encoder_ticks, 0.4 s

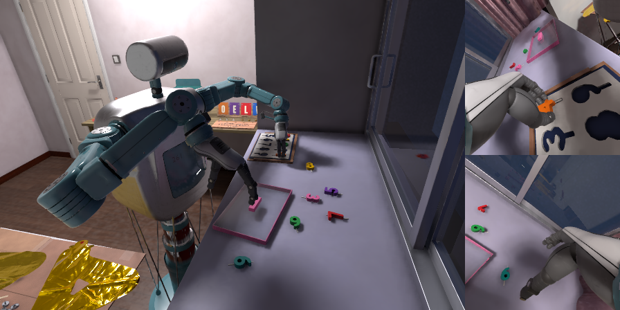R joints 97 52 -63 117 -108 98 -122, 471 -227 246, 0 0 -100, 100 0 0, 96, tips 15 -12 123, 21 106 124, 4 106 125. L joints 108 98 -115 115 113 -55 -54, 344 389 29, 0 0 -100, -51 86 0, 27, tips 16 -24 124, 21 -67 125, 5 -66 126. Torso joints 380. Base. Camera 774 -679 622, -48 75 -46, 86 51 -7
3156,2642,1337,3377,816,3168,663,96,15,-12,123,21,106,124,4,106,125,3278,3163,737,3352,3333,1423,1437,27,16,-24,124,21,-67,125,5,-66,126,380,0,0,2048

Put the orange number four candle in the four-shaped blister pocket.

3156,2641,1337,3376,816,3168,663,96,15,-12,123,21,106,124,4,106,125,3277,3162,736,3351,3333,1425,1436,32,16,-22,124,21,-70,125,5,-69,125,380,0,0,2048
